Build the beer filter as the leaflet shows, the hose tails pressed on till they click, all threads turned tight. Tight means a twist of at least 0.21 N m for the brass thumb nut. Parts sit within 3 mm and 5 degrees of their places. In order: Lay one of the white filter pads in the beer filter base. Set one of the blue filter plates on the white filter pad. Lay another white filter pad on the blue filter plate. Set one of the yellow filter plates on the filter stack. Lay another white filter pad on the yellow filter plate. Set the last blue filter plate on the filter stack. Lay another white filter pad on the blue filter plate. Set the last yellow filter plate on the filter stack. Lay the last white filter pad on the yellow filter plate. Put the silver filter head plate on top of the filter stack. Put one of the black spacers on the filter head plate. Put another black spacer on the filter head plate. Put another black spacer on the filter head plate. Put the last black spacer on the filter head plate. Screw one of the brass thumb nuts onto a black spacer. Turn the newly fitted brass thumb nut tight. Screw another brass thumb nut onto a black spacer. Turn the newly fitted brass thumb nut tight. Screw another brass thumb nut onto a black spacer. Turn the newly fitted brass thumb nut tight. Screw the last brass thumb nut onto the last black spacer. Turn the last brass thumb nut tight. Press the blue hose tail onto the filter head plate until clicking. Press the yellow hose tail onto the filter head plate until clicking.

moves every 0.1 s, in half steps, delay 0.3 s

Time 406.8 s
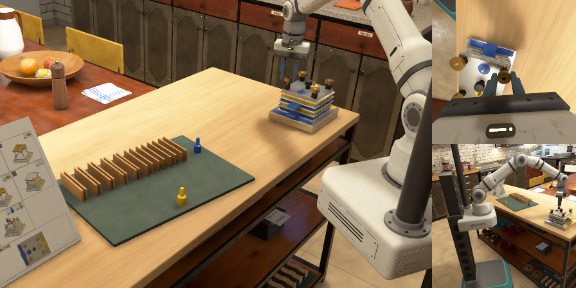C528 R569662660501600499404502529029e597559583

R500504500
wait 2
R500504500500546500500
R500504500501592498500
R500504500501618498500
R500504500501620498500
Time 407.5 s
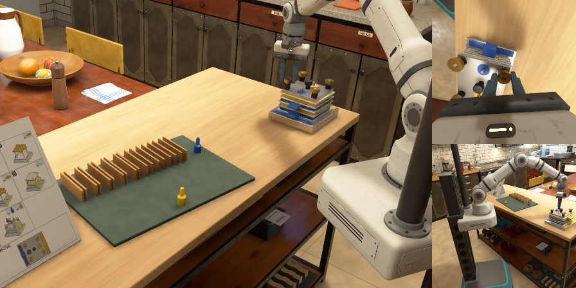C528 R569663660501600499404502529029e596560584

R500504500501620498500
R500504500501620498500
R500504500501620498500
R500504500503620499500
R500504500503620499500
